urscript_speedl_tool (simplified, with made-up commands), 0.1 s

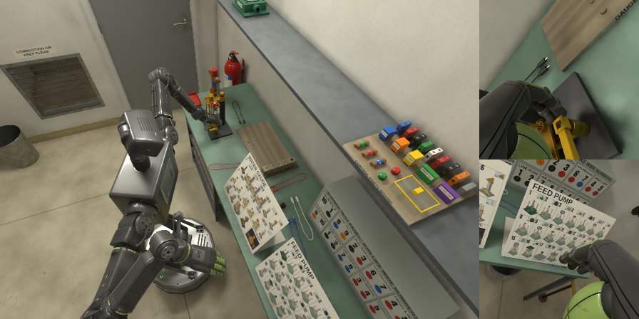R -78 908 240, -1 100 0, 100 0 -5, 96, tips 15 -12 123, 21 106 124, 4 106 125, -13 107 122, -28 104 102. L -122 1214 1167, -10 98 19, -90 -1 -43, 54, tips 14 -11 124, 24 -80 125, 6 -80 125, -10 -43 56, -22 -41 51. Base. Camera 2114, 3 80 60, 100 -4 0

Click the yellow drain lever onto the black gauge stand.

right: speedl(in_tool([0.000, 0.000, 0.000, 0.00, 0.00, 0.00]), a=5)
right: rq_move(0)
right: set_thumb([0.000, 0.000, 0.000])
right: set_index([0.000, 0.000, 0.000])
right: set_middle([0.000, 0.000, 0.000])
right: set_ring([0.000, 0.000, 0.000])
right: set_little([0.000, 0.000, 0.000])
left: speedl(in_tool([0.000, 0.000, 0.010, 0.00, 0.00, 0.00]), a=5)
left: rq_move(152)
left: set_thumb([0.000, 0.000, 0.000])
left: set_index([0.000, 0.000, 0.000])
left: set_middle([0.000, 0.000, 0.000])
left: set_ring([0.000, 0.000, 0.000])
left: set_little([0.000, 0.000, 0.000])
set_base([0.000, 0.000, 0.00])
